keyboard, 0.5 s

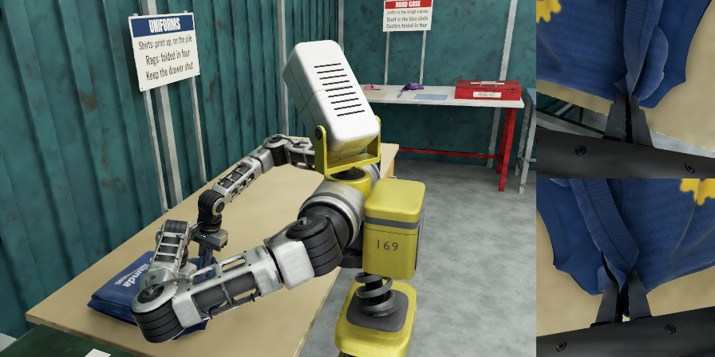R -228 705 1113, -21 97 10, -89 -24 39, 9. L -290 697 928, -21 97 9, 89 23 -39, 3. Base. Camera 1620, -2 37 93, 100 5 0

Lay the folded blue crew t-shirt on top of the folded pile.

R> d18 f5 s6 i4 j9 x4 L> d13 f7 s6 i4 j9 x3
